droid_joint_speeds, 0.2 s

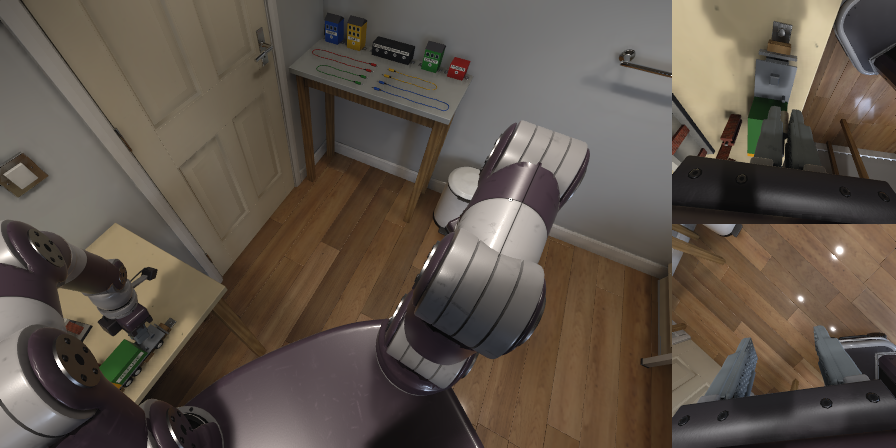R joints 55 0 72 90 9 1 -154, 257 -470 159, 17 -24 -96, -99 -2 -17, 64. L joints 16 26 59 75 -28 30 138, 365 332 108, -17 19 -97, -78 -63 1, 11. Torso joints 870. Base. Camera 7 -27 883, 51 -21 -84, -38 -93 0

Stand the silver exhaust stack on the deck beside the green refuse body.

[0.00, -0.01, 0.01, 0.00, 0.00, 0.00, 0.00, 0.32, -0.01, 0.25, 0.12, -0.23, -0.19, -0.14, 0.22, 1.00, 0.000, 0.000, 0.000, 0.00]
